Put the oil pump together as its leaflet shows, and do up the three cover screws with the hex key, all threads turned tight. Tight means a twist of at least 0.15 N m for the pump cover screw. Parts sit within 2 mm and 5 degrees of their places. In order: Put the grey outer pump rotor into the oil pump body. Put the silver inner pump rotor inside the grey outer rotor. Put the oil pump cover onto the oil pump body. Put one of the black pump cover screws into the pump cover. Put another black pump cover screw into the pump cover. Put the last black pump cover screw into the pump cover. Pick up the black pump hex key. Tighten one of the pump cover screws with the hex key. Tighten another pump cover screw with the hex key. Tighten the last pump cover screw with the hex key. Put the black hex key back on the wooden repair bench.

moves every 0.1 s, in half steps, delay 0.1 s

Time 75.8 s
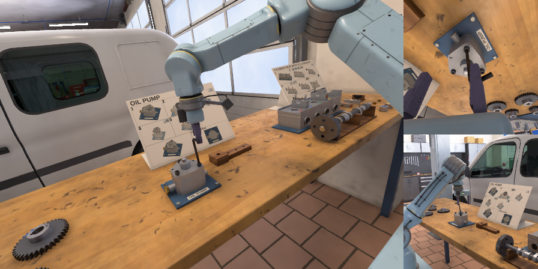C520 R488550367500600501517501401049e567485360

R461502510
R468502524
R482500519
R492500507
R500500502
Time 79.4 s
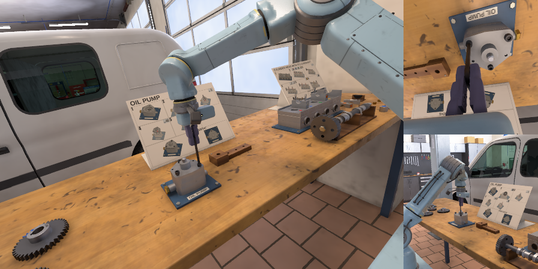C520 R485552372502600497414500450005e562485357

R498484498500472500500
R497470497500486502500
R478466487500476502500
R460472477500460500500
R446484468500448498500
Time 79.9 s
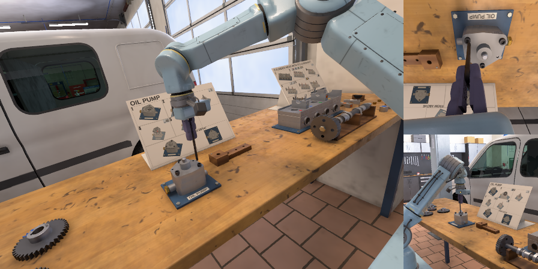C520 R482546370502600498430500428005e559484355

R444494467500442498500e448528493
R450508469500448500500
R460518477500460500500
R479514485500478500500
hold
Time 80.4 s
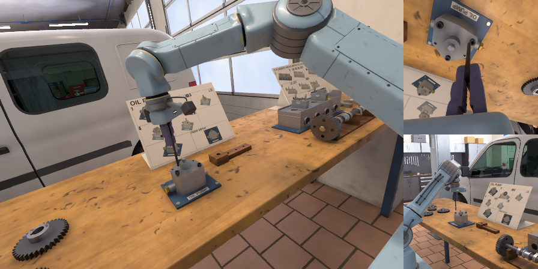C520 R469546362504600499468501405005e548490353

hold
hold
R500508502
R500516502
R500514502
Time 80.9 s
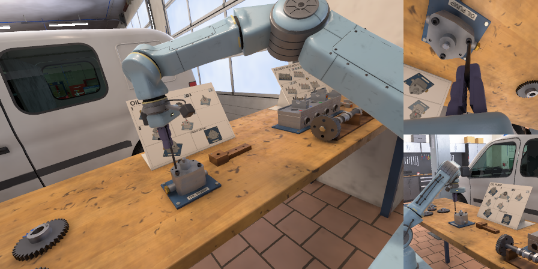C520 R469548362504600499469501405005e547491353

R500506500
R500504500
R500506500
hold
hold
